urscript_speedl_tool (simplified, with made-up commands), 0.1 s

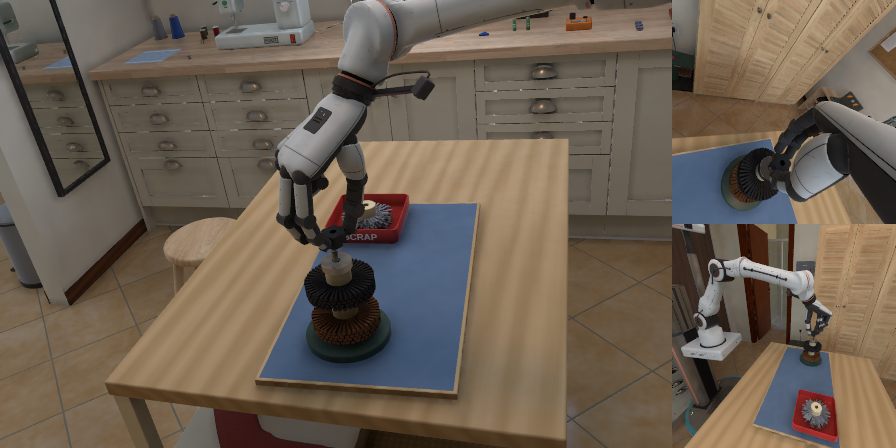R -75 485 839, 0 100 1, -85 1 -52, 30, tips 22 41 177, 33 91 178, 9 93 177, -14 61 80, -31 59 72. Camera 1558, -7 49 87, 99 14 0

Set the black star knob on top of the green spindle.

speedl(in_tool([-0.005, 0.021, 0.011, 0.00, 0.00, 0.00]), a=5)
rq_move(226)
set_thumb([0.000, 0.000, 0.000])
set_index([0.000, 0.000, 0.000])
set_middle([0.000, 0.000, 0.000])
set_ring([0.000, 0.000, 0.000])
set_little([0.000, 0.000, 0.000])
